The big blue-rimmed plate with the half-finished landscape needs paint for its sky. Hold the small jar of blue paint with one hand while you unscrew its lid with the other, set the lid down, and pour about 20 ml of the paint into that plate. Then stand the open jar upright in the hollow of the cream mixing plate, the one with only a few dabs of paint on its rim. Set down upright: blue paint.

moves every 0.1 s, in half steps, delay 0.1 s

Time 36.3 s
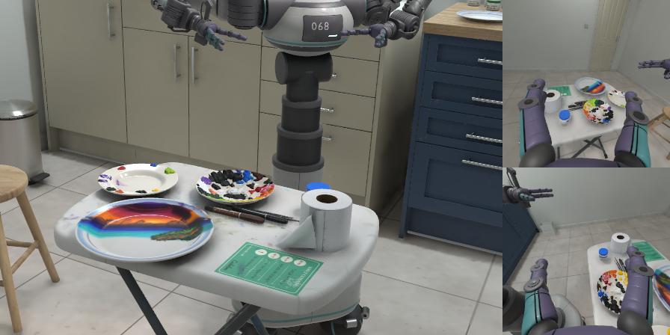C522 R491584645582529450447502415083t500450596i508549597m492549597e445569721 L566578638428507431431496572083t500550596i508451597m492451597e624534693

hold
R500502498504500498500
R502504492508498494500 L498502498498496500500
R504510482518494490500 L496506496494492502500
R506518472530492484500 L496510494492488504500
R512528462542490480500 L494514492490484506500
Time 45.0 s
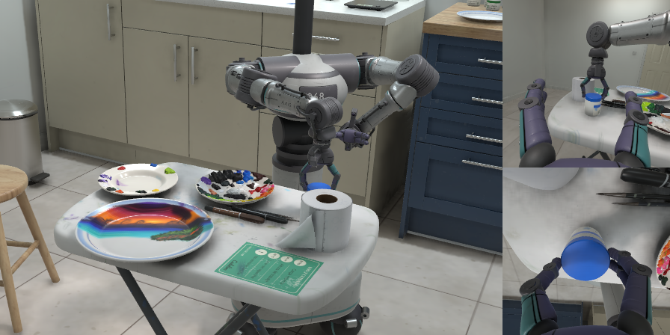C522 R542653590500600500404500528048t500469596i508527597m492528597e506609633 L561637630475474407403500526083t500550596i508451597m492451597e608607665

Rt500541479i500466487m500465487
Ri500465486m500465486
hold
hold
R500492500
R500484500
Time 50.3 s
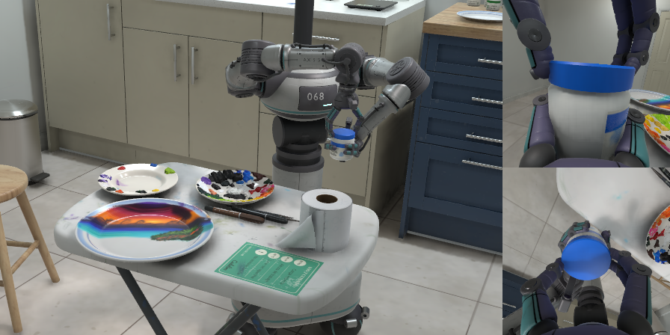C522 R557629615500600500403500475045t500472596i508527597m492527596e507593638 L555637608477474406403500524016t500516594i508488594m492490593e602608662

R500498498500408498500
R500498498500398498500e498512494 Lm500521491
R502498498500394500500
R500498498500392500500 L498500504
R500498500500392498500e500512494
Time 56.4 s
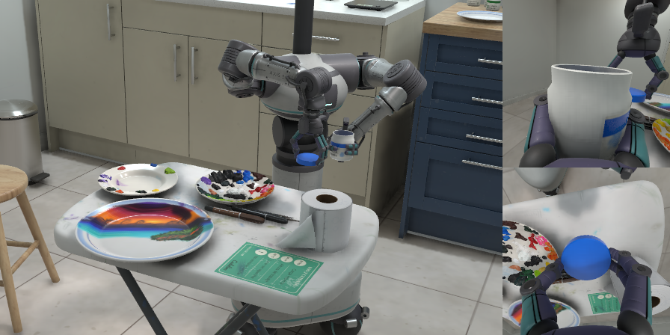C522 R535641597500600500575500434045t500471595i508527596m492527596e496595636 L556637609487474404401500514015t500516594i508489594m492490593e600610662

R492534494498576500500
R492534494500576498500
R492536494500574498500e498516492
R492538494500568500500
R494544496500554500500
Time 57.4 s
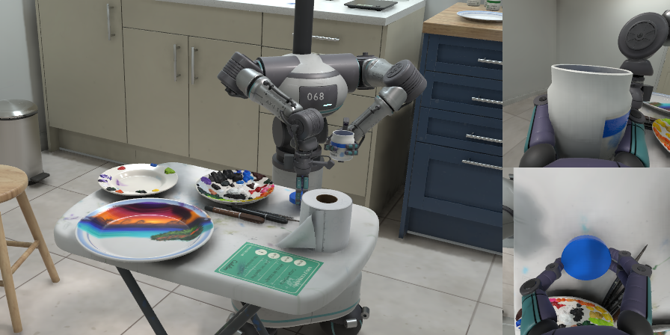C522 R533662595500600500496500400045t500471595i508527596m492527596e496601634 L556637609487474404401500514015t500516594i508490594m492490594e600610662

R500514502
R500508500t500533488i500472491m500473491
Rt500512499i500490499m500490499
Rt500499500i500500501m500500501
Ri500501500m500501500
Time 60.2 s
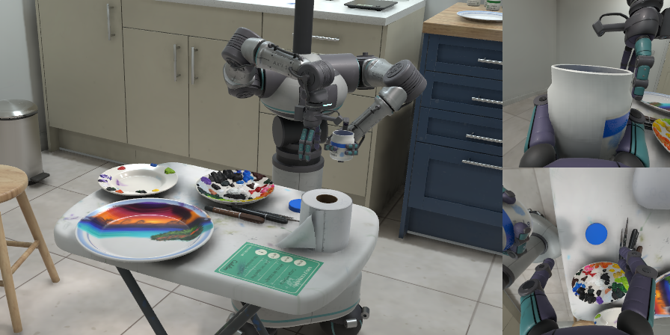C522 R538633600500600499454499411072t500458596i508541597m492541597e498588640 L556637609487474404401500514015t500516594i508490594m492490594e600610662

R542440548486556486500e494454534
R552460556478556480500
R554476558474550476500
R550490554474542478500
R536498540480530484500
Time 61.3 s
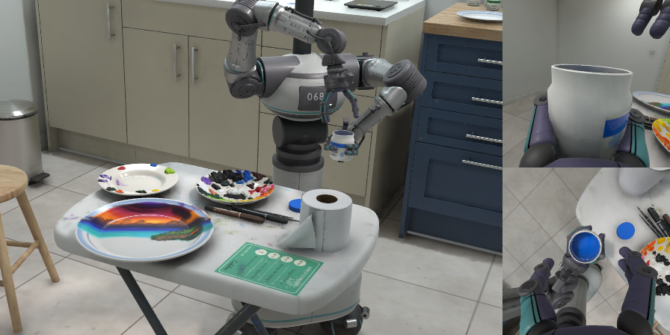C522 R555620618516594470411500455072t500458596i508541597m492541597e500570657 L556637609487474404401500514015t500516594i508490594m492490594e600610662

R500504500t500503500i500500499m500499500
R502510500498500500500t500509501i500494501m500493501
R504520498494500500500t500501500i500499500m500499500
R506530496492500500500t500501500i500499500
R506532494494500500500t500509500i500491500m500492500
R506530494496500500500t500498500i500500499m500499500
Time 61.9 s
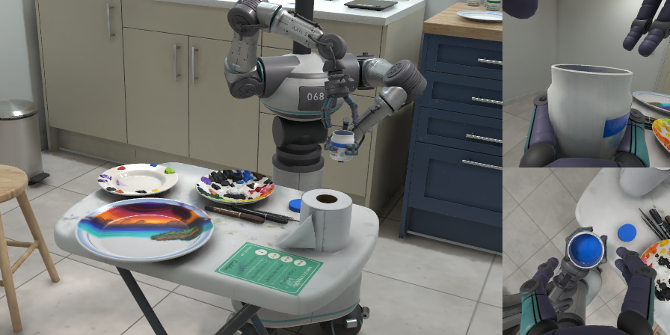C522 R556624618516593466411498455065t500462597i508538597m492538597e501570657 L556637609487474404401500514015t500516594i508490594m492490594e600610662

R504524494496500500500t500502500i500497500m500497500e510508490
R502520494t500496499i500503500m500503500
R502514496t500498499i500502500
R502508498
hold
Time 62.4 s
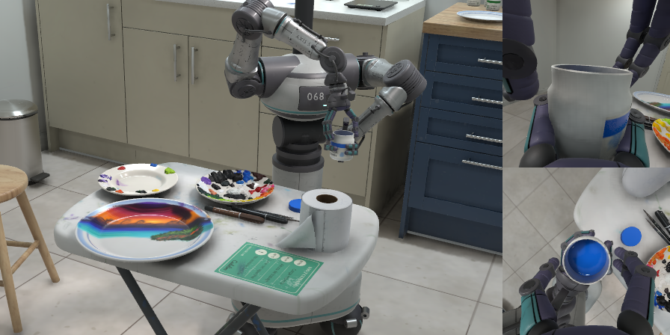C522 R557631616516592464411497455062t500463596i508536597m492536597e504572655 L556637609487474404401500514015t500516594i508490594m492490594e600610662

hold
Rt500503500i500498500
Rt500506500i500495500m500497500
hold
Ri500495500m500496500
Ri500495500m500496500
Ri500495500
Rt500501500i500495500m500496500
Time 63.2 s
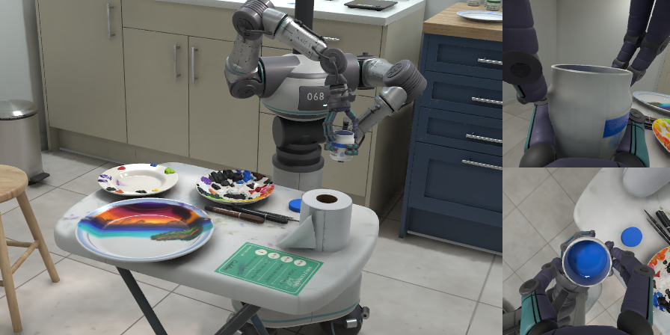C522 R557631616516592464411497455051t500468596i508529597m492532597e504572655 L556637609487474404401500514015t500516594i508490594m492490594e600610662

Rt500503500i500495500m500496500
Ri500499500m500496500
Rt500503500i500501500m500496500
Rt500503500i500501500m500496500
Rt500503500m500500499
Rt500504500
Rt500505500i500496500m500496500
Rt500516497i500487498m500486498
Rt500525492i500478496m500477496
Rt500528490i500477495m500476494
Rt500529489i500477494m500475493
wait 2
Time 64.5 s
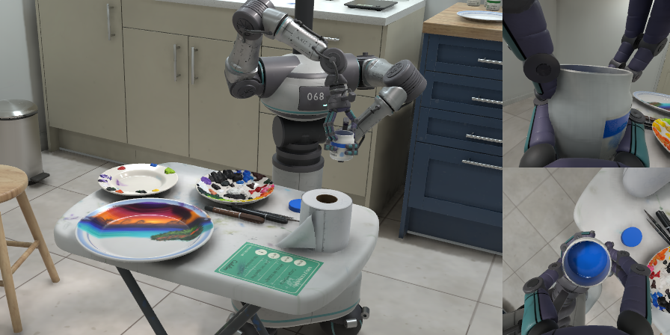C522 R557631616516592464411497455041t500474596i508526597m492527597e504572655 L556637609487474404401500514015t500516594i508490594m492490594e600610662

Lt500483493i500514493m500511497
Lt500501500i500501500m500501500
Li500500501m500499500
Li500499500
Lt500498500m500500499
Lt500499500i500500499m500500499
Lt500502500i500496500m500496501
Lt500508501i500487501m500487502
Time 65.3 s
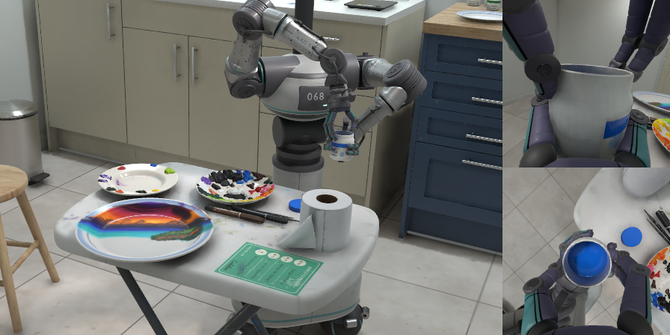C522 R557631616515592464411497455041t500474596i508526597m492527597e504572655 L556637609487474404401500514022t500521594i508487594m492487594e600610662

Lt500514501i500480501m500480502
Lt500518501i500482502m500475501
Li500485501m500482500
Lt500512500i500488501m500488500
Li500491500
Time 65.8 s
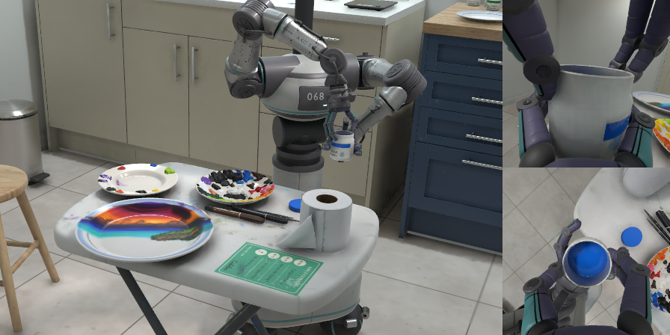C522 R557631616516592464411497455041t500474596i508526597m492527597e504572655 L556637609487474404401500514061t500537596i508467597m492463596e600610662

Lt500503500
hold
hold
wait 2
R500498498 L500498504
R500498494 L502498508
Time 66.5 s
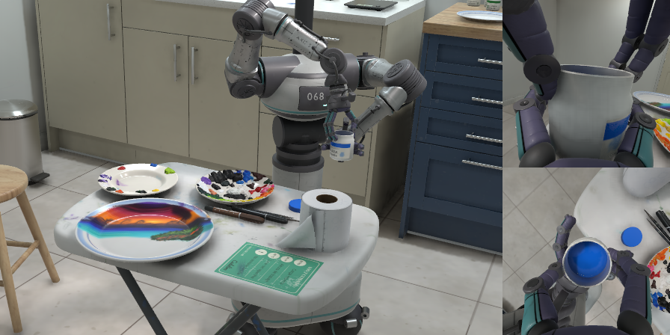C522 R557631616516592464411497455041t500474596i508526597m492527597e504572655 L556637609487474404401500514074t500543596i508458597m492458596e600610662

R496500488 L502500516
R494500482 L502500524
R486500474498502500500 L504500534
R474502466494506500500 L506500544
R458504460492510500500 L506498544
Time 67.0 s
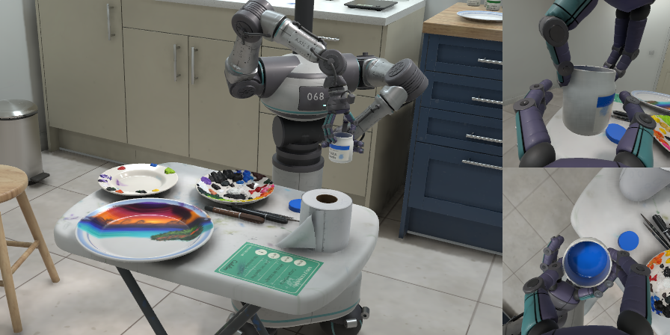C522 R555632611515592463410497456041t500474596i508526597m492527597e503573653 L557637615487474404401500514074t500543596i508458597m492458596e602609662

R442506458490512498500 L506498538
R430508458486514498500e462498500 L504500530
R420510458484518498500 L502500520
R416512458484518498500 L502498510
R414510458484518498500
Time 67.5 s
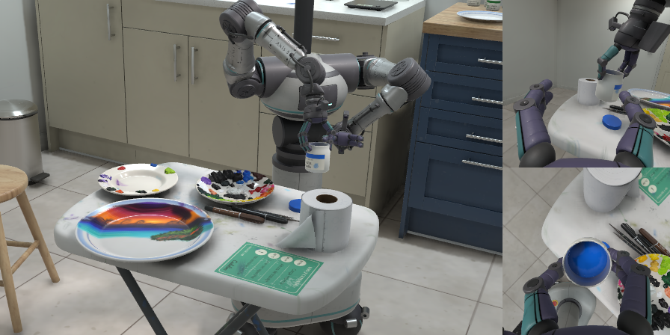C522 R537634599511586451405494469041t500474596i508526597m492527597e494572653 L558637623487474404401500514074t500543596i508458597m492458596e603609663

R414510458484520498500e476500504
R416512456482520498500e480502502
R416512456482518498500
R416510458484518498500
R416510458484518498500e478512490
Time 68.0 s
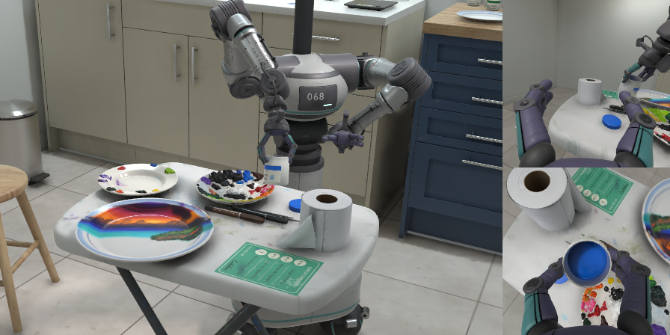C522 R513637587503577437401493487041t500474596i508526597m492527597e489573653 L558637624487474404401500514074t500543596i508458597m492458596e603609663

R416512456484518498500e424542478
R416512456482520498500e392566478
R412510456482520498500e406572486
R414510456482518500500e430566492 L500500502
R416510456482518500500e448560492
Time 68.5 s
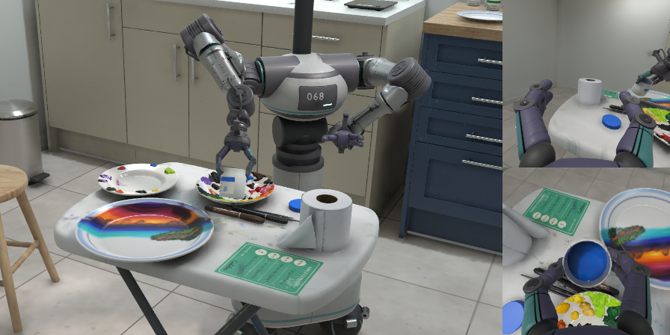C522 R492640576493568427400494504041t500474596i508526597m492527597e471585650 L558637624487474404401500514074t500543596i508458597m492458596e603609663

R416510456482520498500e462554494
R416512458484518498500e474550492
R420512458486516498500e484546490
R424512460486516498500e494540486
R432512462488512498500e500538486
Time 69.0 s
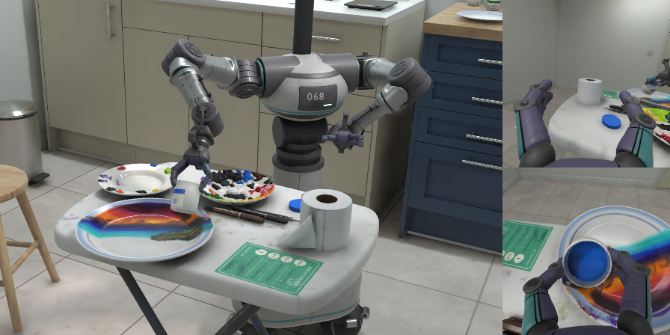C522 R469644564481557420402497521041t500474596i508526597m492527597e462599647 L558637624487474404401500514074t500543596i508458597m492458596e603609663

R440512466490510500500e504538484
R450512470492508500500e508536484
R460510476496506500500e510530488
R470508484496504500500e512518488
R482504490e510510490
